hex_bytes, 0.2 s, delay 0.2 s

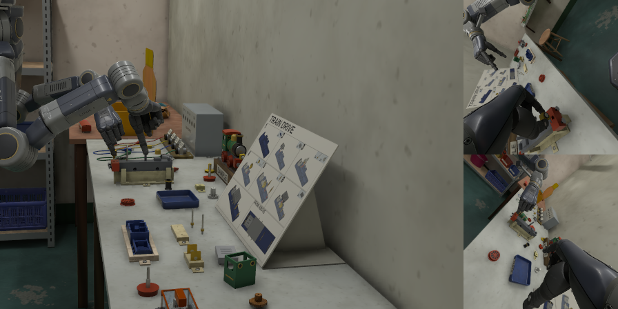R -207 316 1512, 25 94 22, -5 -21 98, 72, tips 15 -12 123, 15 106 124, 6 43 74, -10 40 67, -21 39 60. L -353 409 1795, 33 94 9, -27 0 96, 2, tips 15 -34 124, 16 -57 125, 7 -45 63, -10 -43 56, -22 -41 51. Base. Camera 517, 1 22 98, 100 -5 0

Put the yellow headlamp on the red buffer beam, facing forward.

80080080080080080041280080080080080080080080080080080080080080080081B80183F7F47F47FCFFF800800800800800800800800800800800800800800800800800800
